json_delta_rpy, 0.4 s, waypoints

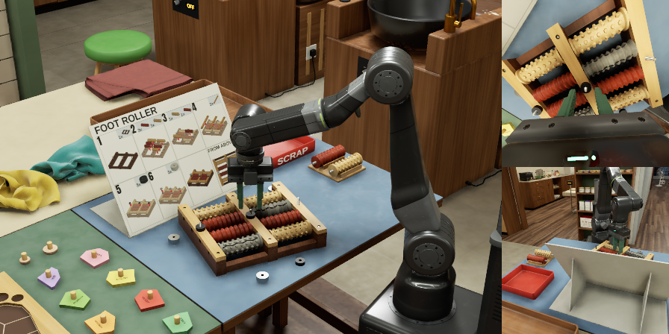R 493 121 97, 0 1 -100, -79 -62 0, 35. Base. Camera -529 1541 1168, 51 -71 -48, -81 -58 -1

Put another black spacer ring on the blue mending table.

{"arm": {"position": {"x": -0.3, "y": -0.2, "z": -23.0}, "rotation": {"roll": 0.0, "pitch": -0.1, "yaw": 0.0}}, "base": {"forward": -0.2, "left": 0.1, "turn_left": 0.0}}
